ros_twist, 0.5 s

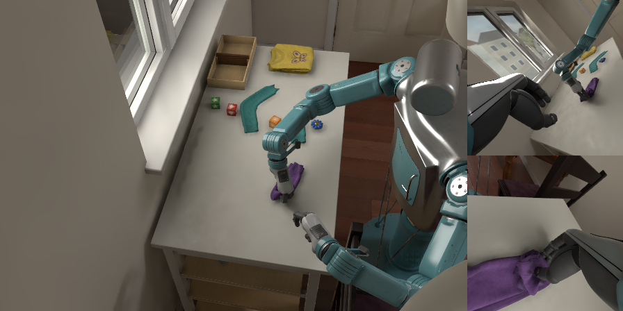R 541 -58 18, 3 -20 -98, -11 97 -20, 12, tips 15 31 124, 21 59 125, 4 57 125. L 539 222 233, 17 -47 -87, -30 81 -50, 27, tips 15 -26 124, 21 -67 125, 4 -68 125. Base. Camera 758 910 1423, -3 -64 -77, -99 12 -6

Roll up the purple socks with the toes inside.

right_twist: {linear: {x: 0.002, y: -0.010, z: -0.002}, angular: {x: 0.00, y: 0.00, z: 0.00}}
right_gripper: {position: 0.000}
right_thumb: {thumb_x: -0.001, thumb_y: 0.003, thumb_z: 0.001}
right_index: {index_x: 0.000, index_y: -0.016, index_z: 0.000}
right_middle: {middle_x: 0.000, middle_y: -0.015, middle_z: 0.000}
left_twist: {linear: {x: 0.000, y: 0.000, z: 0.000}, angular: {x: 0.00, y: 0.00, z: 0.00}}
left_gripper: {position: 0.027}
left_thumb: {thumb_x: 0.000, thumb_y: 0.000, thumb_z: 0.000}
left_index: {index_x: 0.000, index_y: 0.000, index_z: 0.000}
left_middle: {middle_x: 0.000, middle_y: 0.000, middle_z: 0.000}
cmd_vel: {linear: {x: 0.000, y: 0.000}, angular: {z: 0.000}}
